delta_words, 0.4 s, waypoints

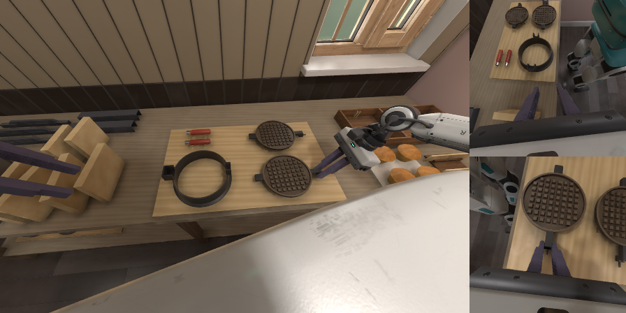R 309 496 289, -36 93 -4, -9 0 100, 19. L -349 293 151, 48 86 14, 29 0 -96, 45. Base. Head -19 54. Camera 535, 0 81 59, 100 0 0

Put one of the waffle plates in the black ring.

R left 60 up 133 near 5 tipright 5 close 19 L near 1 B500500500
